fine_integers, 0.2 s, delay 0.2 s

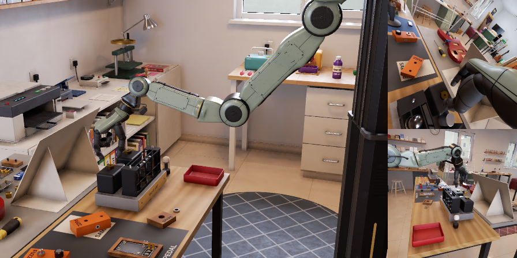R 772 -44 185, 0 0 -100, 94 35 0, 26, tips 19 24 149, 20 85 150, 8 52 89, -13 48 80. Base. Camera 383 1571 839, 5 -94 -32, -100 -6 0
77181,-4403,18529,-17974,-25764,89,2552,1944,2382,14868,1999,8468,15004,776,5219,8943,-1340,4831,8022,0,0,0

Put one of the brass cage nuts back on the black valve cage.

77196,-4458,17685,-17974,-25764,90,2172,1951,2755,14869,1902,8456,15008,776,5296,8976,-1340,4833,7873,-11,0,2
